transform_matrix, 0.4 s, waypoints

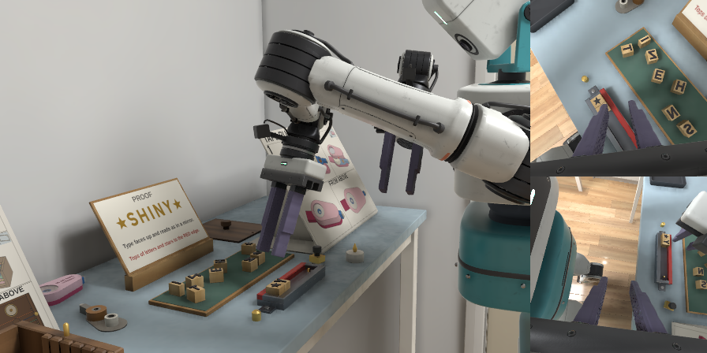R 260 -48 179, 4 50 -87, 100 -8 0, 40. L 454 108 86, 18 34 -92, 85 -52 -3, 36. Base. Camera 65 996 391, 40 -90 -18, -91 -40 -3
right matrix: 0.072 0.997 0.040 0.260 0.863 -0.082 0.499 -0.048 0.500 -0.002 -0.866 0.179; gripper: 0.040
left matrix: 0.492 0.853 0.176 0.454 0.784 -0.521 0.337 0.108 0.379 -0.028 -0.925 0.086; gripper: 0.036
base: 0.000 0.000 0.000

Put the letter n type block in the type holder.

right matrix: 0.072 0.997 0.040 0.260 0.863 -0.082 0.498 -0.048 0.500 -0.002 -0.866 0.179
left matrix: 0.844 0.411 0.344 0.489 0.390 -0.911 0.131 0.079 0.367 0.023 -0.930 0.084
